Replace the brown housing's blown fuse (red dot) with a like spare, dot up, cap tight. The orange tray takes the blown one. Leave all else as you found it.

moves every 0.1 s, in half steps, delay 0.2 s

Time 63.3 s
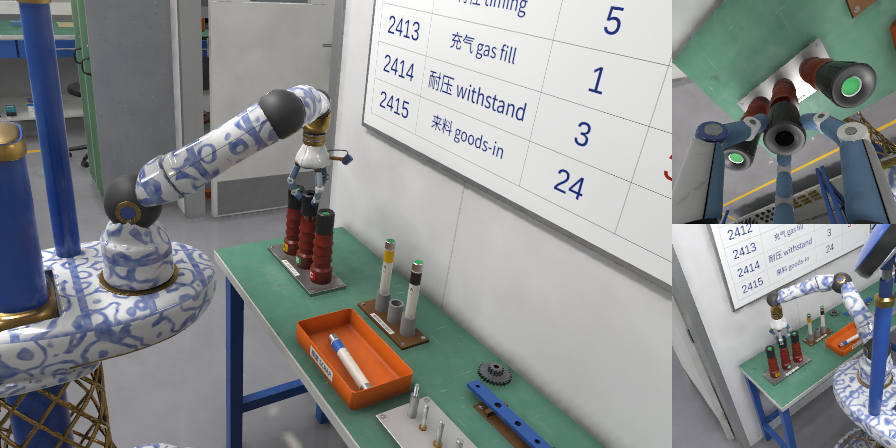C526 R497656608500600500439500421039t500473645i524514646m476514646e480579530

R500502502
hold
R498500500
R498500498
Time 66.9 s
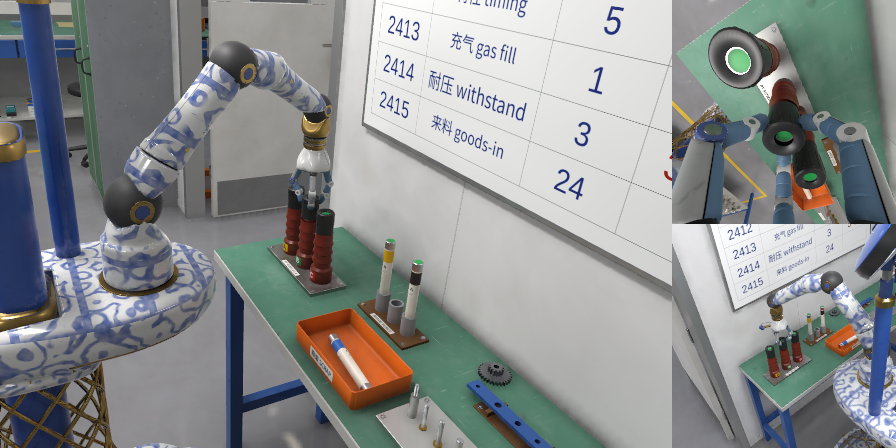C526 R497658609500600500584500446039t500472645i523514645m475514646e454561548

R502502498500608500500
R502502498500608498500
R500502498500606498500
R500502498500604500500t500520491i474487486m527486486
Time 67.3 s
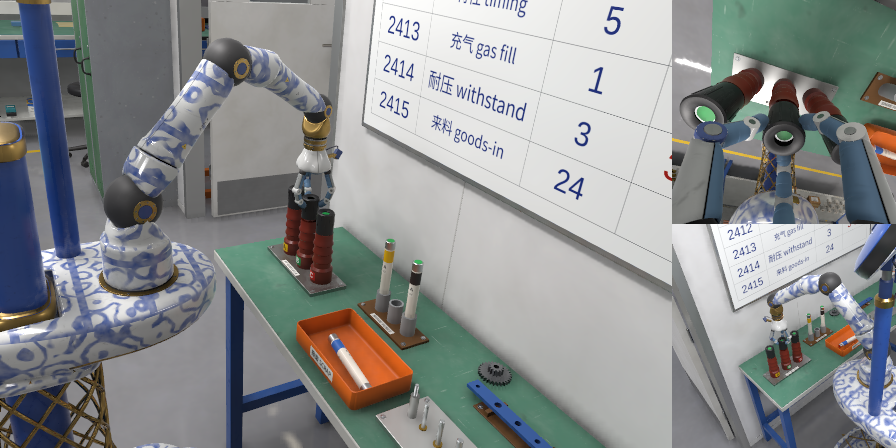C526 R497658609500600500519500402039t500472645i523514645m475514646e451561551

R500502498498588500500t500507498i490495497m510495497
R500502498498568500500t500499500i500500501m500500501
R498504496498560500500t500499500i501501500m499501500e464504535
R500504496500548500500t500499500i501501500m499501500e449508548
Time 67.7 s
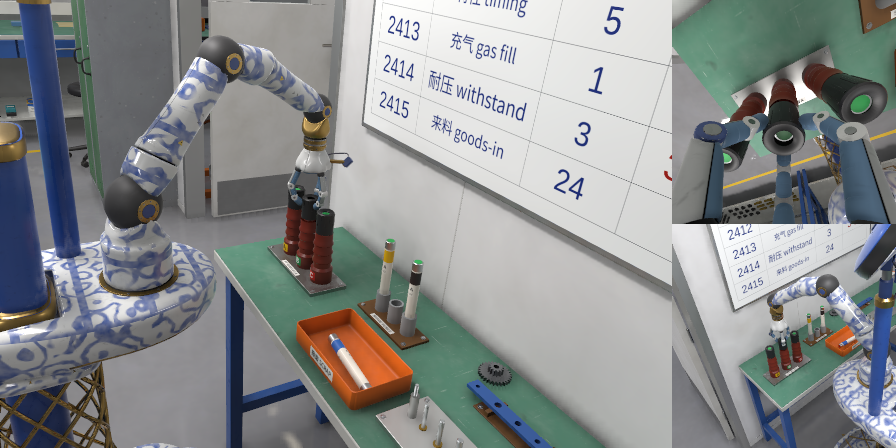C526 R497658609500600500451500413041t500471646i524514646m475514646e447560555

R500500500500524498500t500499499i502502499m499501499
Rt500498500i503502500m497501500
hold
hold
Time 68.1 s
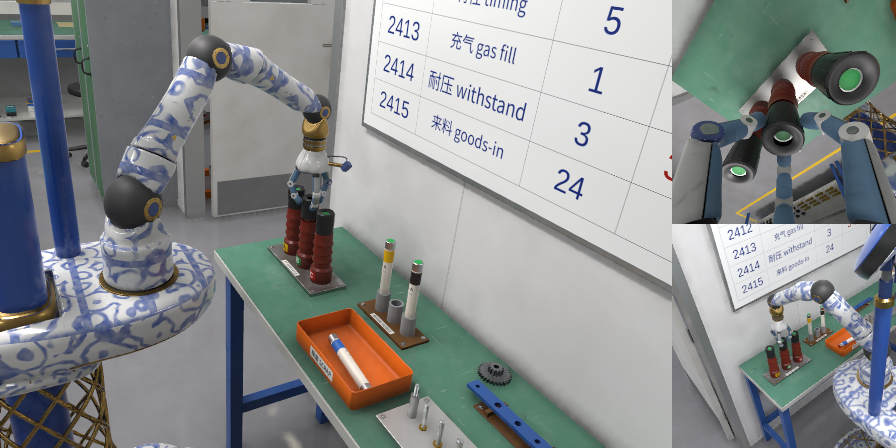C526 R497658608500600500429500430046t500468646i526515646m473516646e440561561

R498498502500456500500i502501500m499501500
R500498504500410500500t500498500i502501500m499501500
R500498502500394502500i502501500m499501500
R500500502500394502500t500498501i502501501
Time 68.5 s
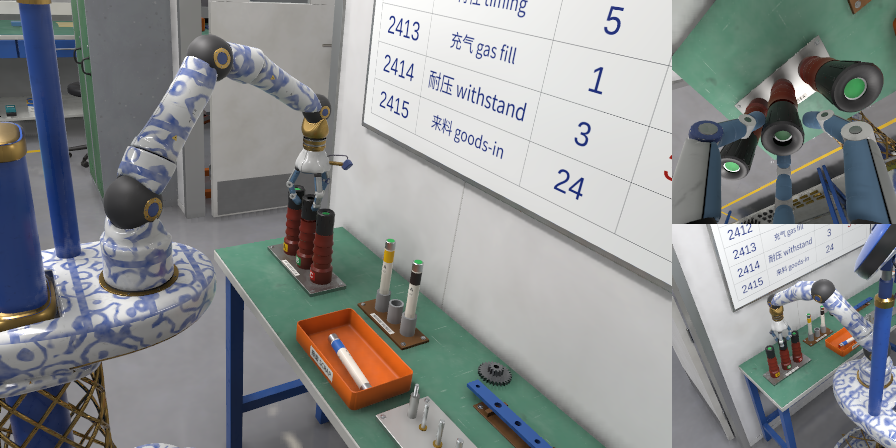C526 R497658608500600500446500416050t500467646i528517646m471517646e440561561

R500500500500394500500
R500500500500394500500m499501500
R500498500500394502500
R500498500502394502500
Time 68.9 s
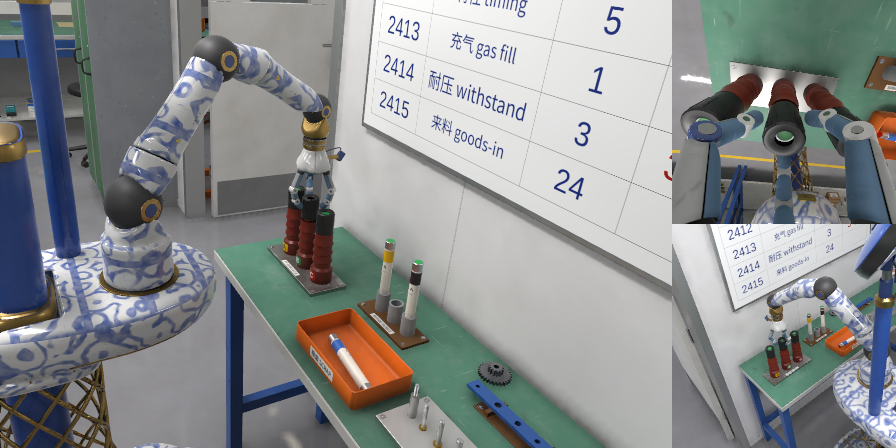C526 R497658609500600499513499401054t500465646i530518647m470517646e444561558

R500500500502392502500
R500500500500392500500
R500500500500394500500
R500500500500394502500
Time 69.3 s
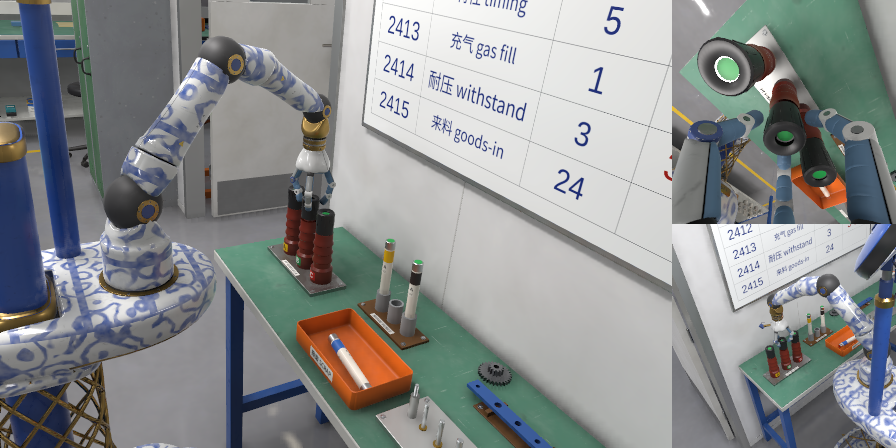C526 R497658609500600500586500450055t500465647i531518647m469518646e447560554

R500500500500394502500
R500500500500394500500
R500500500500394500500
R500498500500394502500
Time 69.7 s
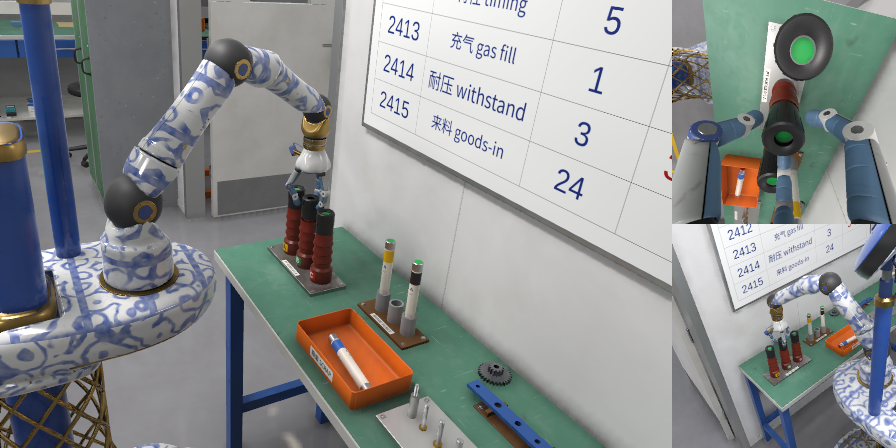C526 R497658609500600500596500527055t500465647i531518647m469518646e451561551

R500500500500394502500
R500500500500394500500
R500500498500394500500
R500500498500394502500
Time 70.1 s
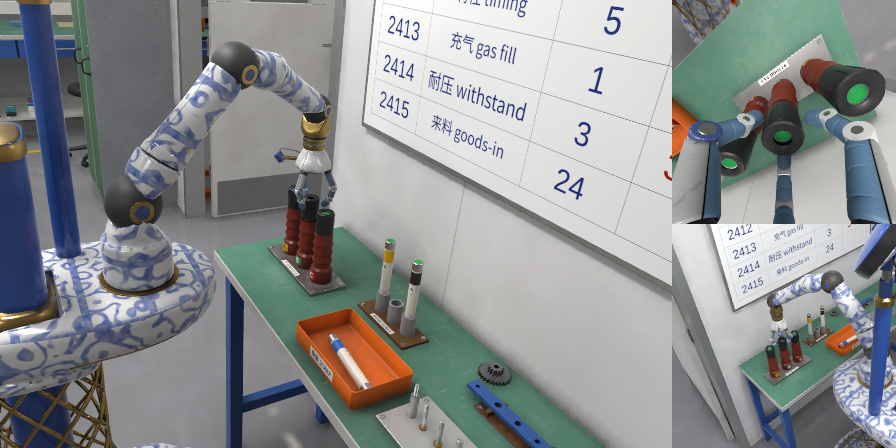C526 R497658609500600500548500588055t500465647i531518647m469518646e455561548

R500500500500394502500
R500500502500394500500e527510482
R500500500500394500500
R500500498500394500500
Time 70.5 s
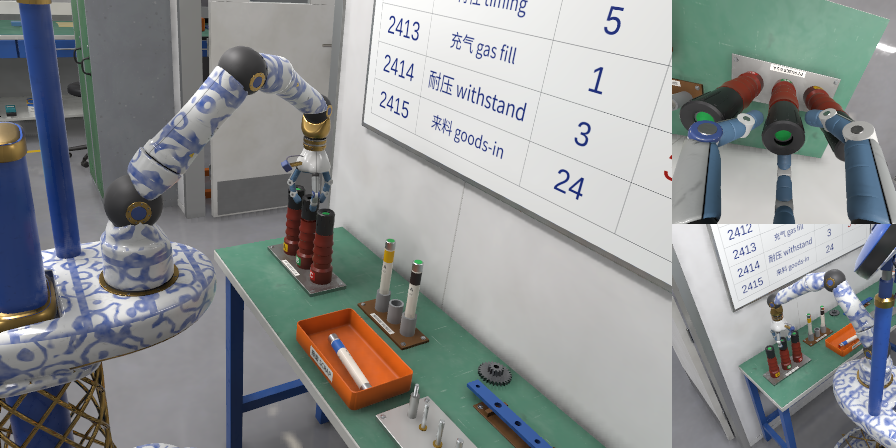C526 R497658609500600500470500595055t500465647i531518647m469518646e459563544

R498500500500394500500
R500498502500392500500
R500500500500394500500
R500500500500394500500
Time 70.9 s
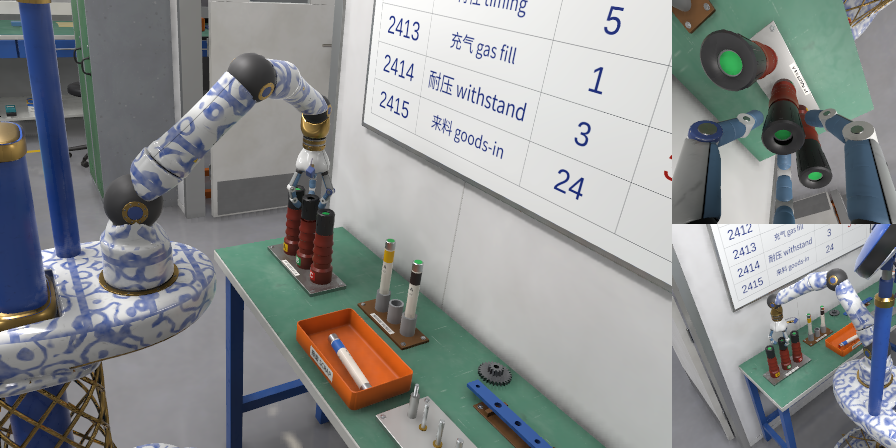C526 R497658609500600500411500545055t500465647i531518647m469518646e464565540

R500500500500394500500
R500500500500394502500t500503500i497498500m502499500
R500500500500394502500t500505500i495497500m504498500
R500500500500400500500t500505500e525522484
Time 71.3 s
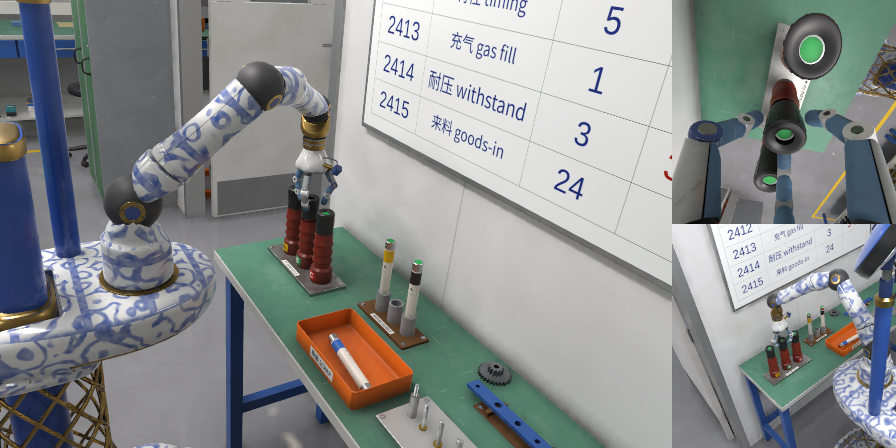C526 R497658609500600500406500467055t500465647i531518647m469518646e469568537

R500500500500438500500t500505500i495497500m504498500
R500500500500478500500t500505500i499499500m503497501
Rt500505500m503497500
Rt500500499m501499500
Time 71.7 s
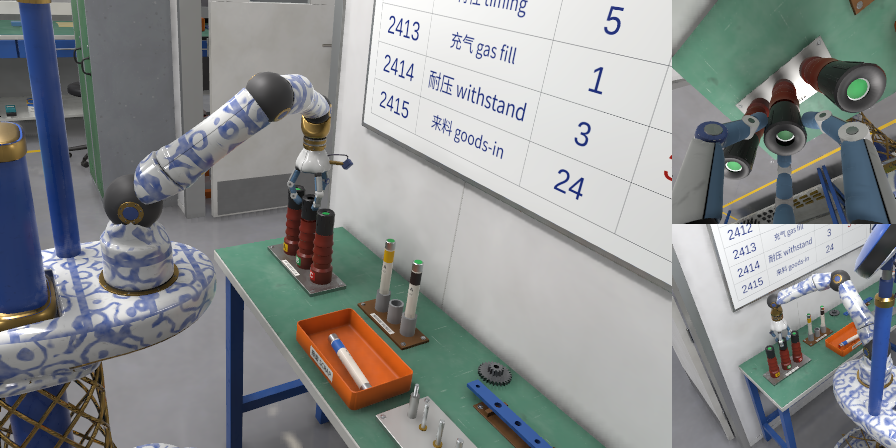C526 R497658609500600500439500421045t500471647i526516647m473516646e474572534

R498500500500508500500t500511496i484490494m513493495
R498500500500546500500t500520491i473484486m523487488
R500500500500584500500t500525489i469482482m528484484
R500498500500602500500t500526487i466481479m529482482
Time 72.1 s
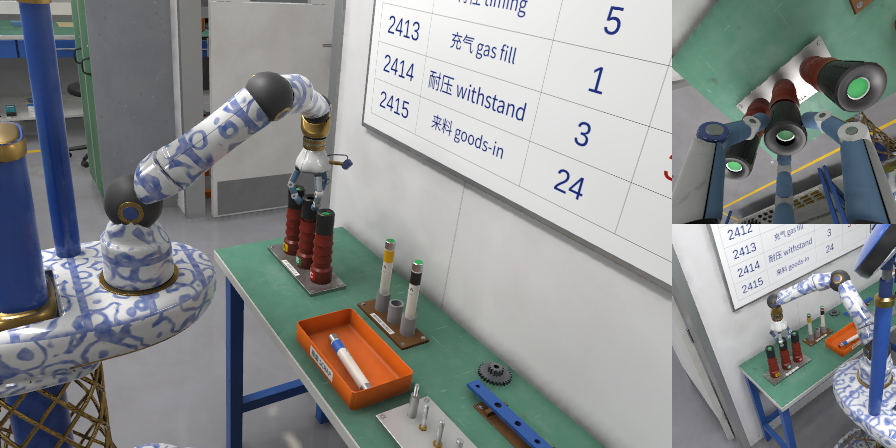C526 R497658609500600500434500425041t500472646i526515647m476515646e474572534

R498498500500608498500t500528485i464480476m532480479
R498498498500608498500
R498498500500606500500i464480477
R498498500500606500500
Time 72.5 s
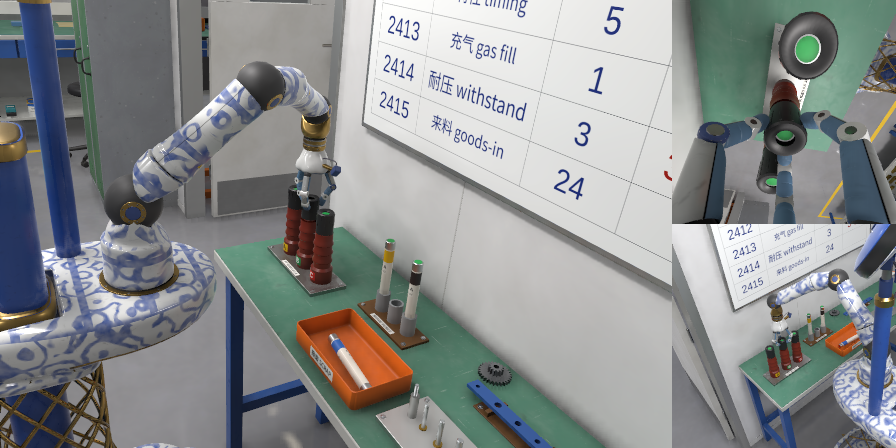C526 R497659609500600500400500491039t500473646i525514646m477514646e469568537

R498498500500606500500
R498498500500606500500
R498498500500608500500
R496498500500608500500e481492513
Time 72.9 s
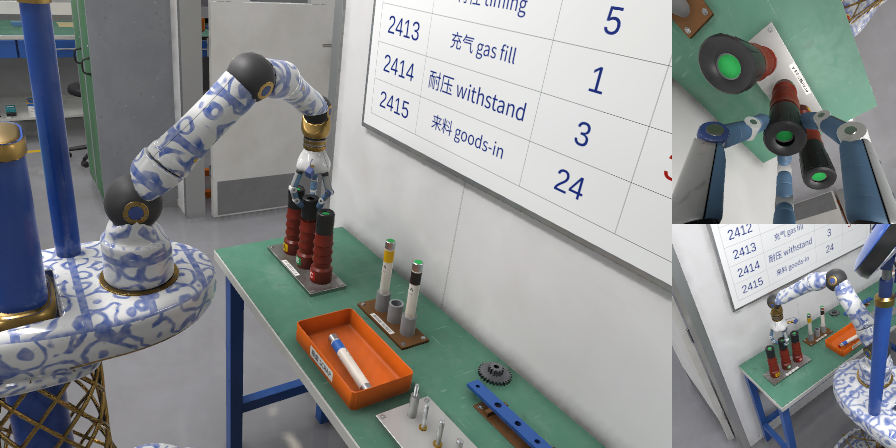C526 R497659608500600500424500565039t500473646i525514646m477514646e464565541

R496498502500606500500
R498498502500606498500
R498498502500606498500
R498498502500606500500
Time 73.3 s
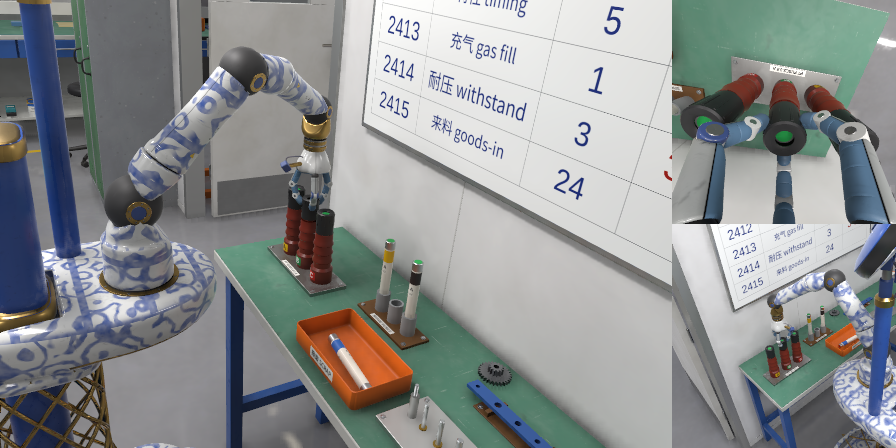C526 R497659608500600500494500600039t500473646i525514646m476514646e460563544

R498498502500606500500
R498498502500608498500
R498498502500608498500
R500498502500606500500
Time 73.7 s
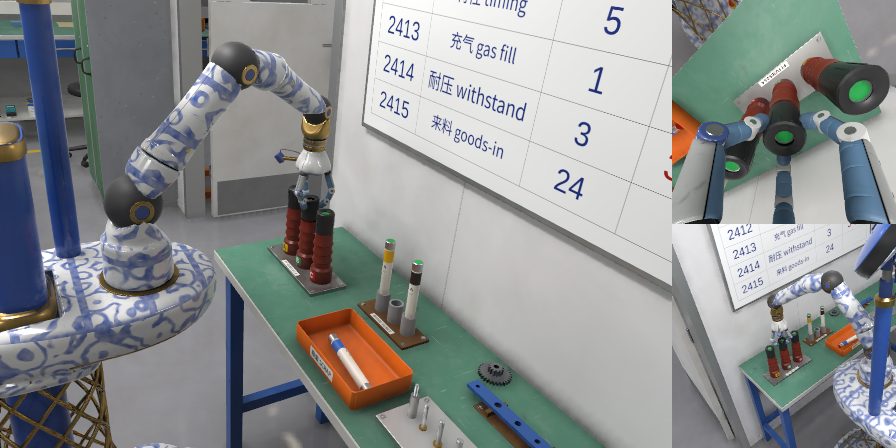C526 R497659608500600500568500574039t500473646i525514646m476513646e455562548

R500498502500606500500
R500498502500606498500
R500498502500606498500
R500498502500606498500
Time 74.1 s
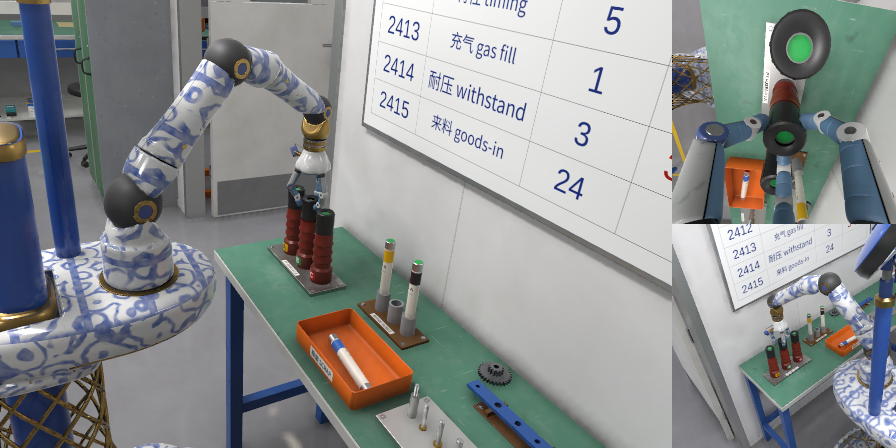C526 R497659608500600500600500502039t500473646i525514646m476514646e451561551

R500498502500608498500
R502498500500608500500e487500511
R502498500500606500500
R502498500500606498500
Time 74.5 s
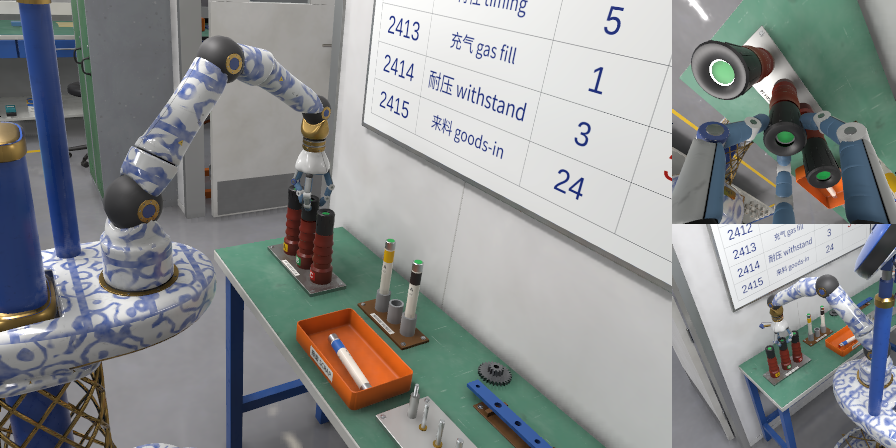C526 R497659609500600500578500437039t500473646i525515646m476514646e447561555

R500498500498606498500
R502498498500606500500
R502498498500608500500t500522491i472485485m525485486
R500498498500608498500t500508498i490494497m509494497
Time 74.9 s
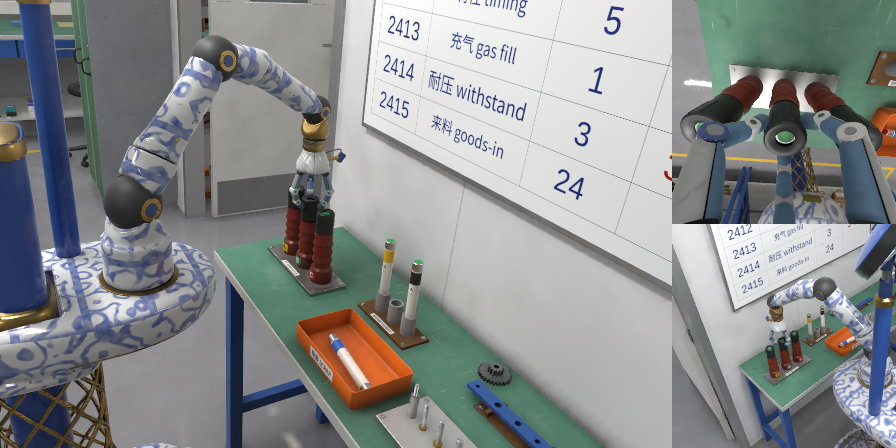C526 R497659609500600500499500400039t500473646i525515646m476514646e443561558

R500498498498600500500t500499500i501500500m500501500e476506524
R500498498498562500500i501501500m499501500
Rt500499499i501501499
R500500498500502500500t500499499i501501499m499501499
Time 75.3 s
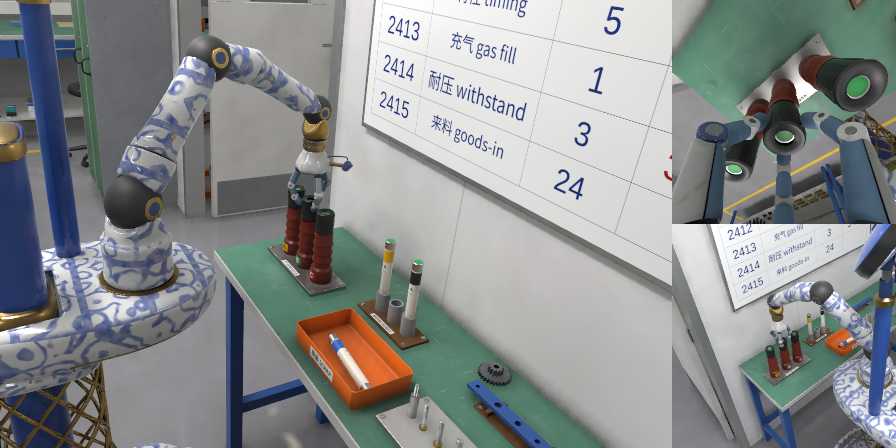C526 R497659609500600500432500427043t500471647i526515647m475514646e439562563

Rt500495500i504503500m496502500
Rt500494500i504502500m495502500
hold
R500500500500492500500t500498500m498501500
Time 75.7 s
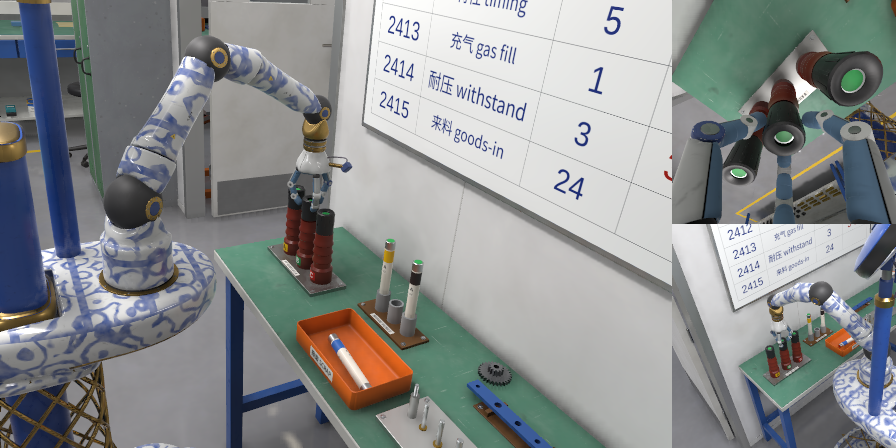C526 R497659609500600500429500430049t500468646i528517646m472516646e438562563

R500500500500456500500
R500498500500416500500
R500498500500398500500
R500498500500394502500
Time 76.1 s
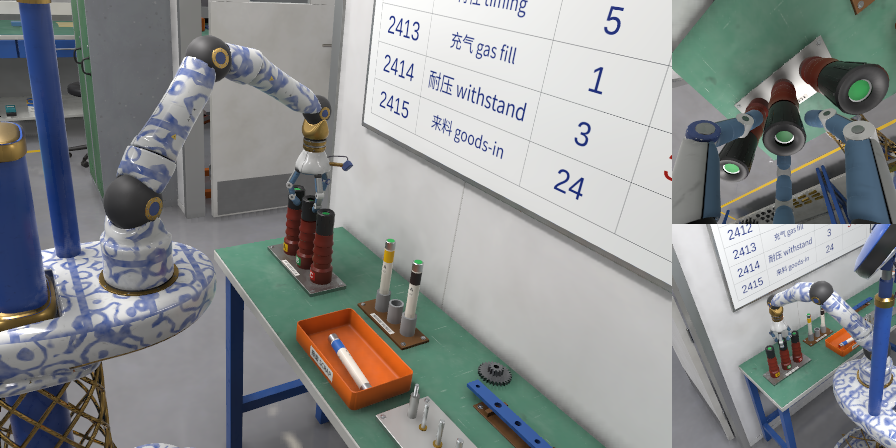C526 R497659609500600500447500415055t500464646i530517646m469518646e439562563

R500500500500392502500
R500500500502392500500
R500500500502394500500
R500498500500394502500
